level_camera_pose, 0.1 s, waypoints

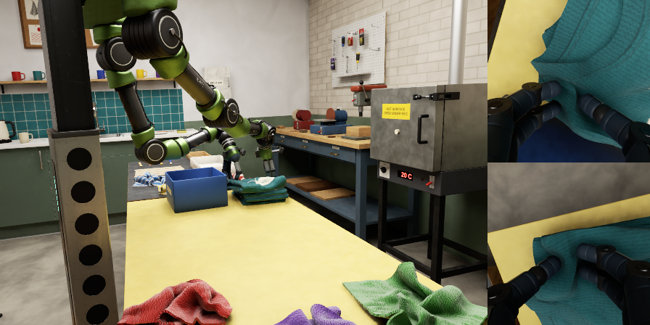R 103 354 1631, 14 99 4, 16 2 -99, 16, tips 0 -16 146, 12 16 147, -12 17 147. L -64 351 1587, 0 100 0, 64 0 -77, 17, tips 0 19 145, 12 -16 147, -12 -14 147. Base. Camera 1227, -1 17 99, 100 4 0
R526589658514599504516502401016t500500500i500500500m500500500 L484588647500600500564500423017t500500500i500500500m500500500 B500500500

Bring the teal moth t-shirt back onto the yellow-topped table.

R526588658514599504516502401006t500506500i500495500m500495500 L484588647501600500565500424009t500496501i500505500m500506500
